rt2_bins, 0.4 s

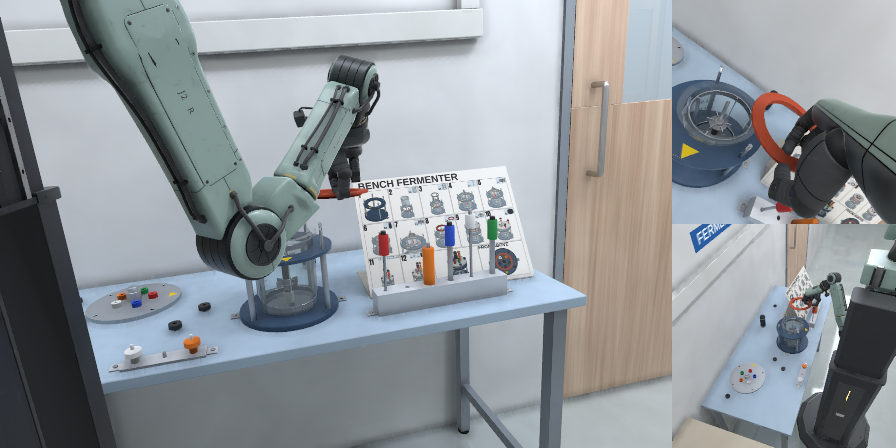R 362 374 264, 0 0 -100, 0 100 0, 5, tips 23 38 128, 25 70 130, 8 54 75, -13 51 67. Base. Camera 238 -519 439, 12 96 -24, 99 -14 -8

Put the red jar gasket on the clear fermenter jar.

0 128 128 128 128 128 128 255 128 128 128 128 128 128 128 128 128 128 128 128 60 127 137
